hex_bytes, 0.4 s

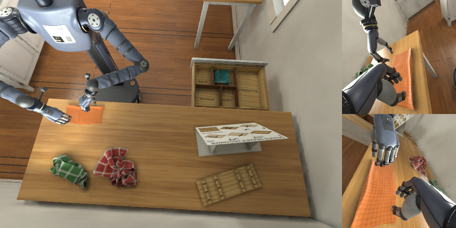R -671 986 297, 3 100 4, 89 0 -46, 31, tips 15 24 124, 21 70 125, 4 70 125, -12 70 122, -28 72 109. L -524 987 379, 2 100 -5, 90 1 44, 30, tips 15 -24 124, 21 -69 125, 4 -69 126, -13 -70 122, -27 -72 110. Base. Camera 1202, 1 95 30, 100 -1 0

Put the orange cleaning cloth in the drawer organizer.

80A94C8188118134C9ACC8008008008008008008008008008008008008008008008686C581C8547F6ADDAEF800800800800800800800800800800800800800800800800800800
